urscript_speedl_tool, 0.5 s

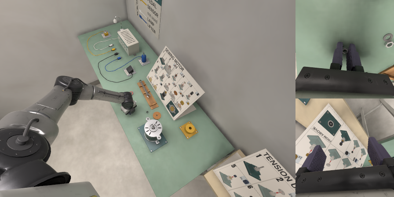R 479 624 -311, 12 98 13, -99 13 -2, 94. L -126 899 394, -1 100 0, 71 0 70, 13. Base. Head 45 61. Camera 1732, 0 88 48, 100 0 0

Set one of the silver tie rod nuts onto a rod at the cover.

speedl(in_tool([0.000, 0.000, 0.000, 0.00, 0.00, 0.00]), a=5) # right
rq_move(0) # right
speedl(in_tool([-0.017, 0.000, -0.052, 0.00, 0.00, -0.33]), a=5) # left
rq_move(254) # left
set_base([0.000, 0.000, 0.000])
set_head([0.00, 0.00])
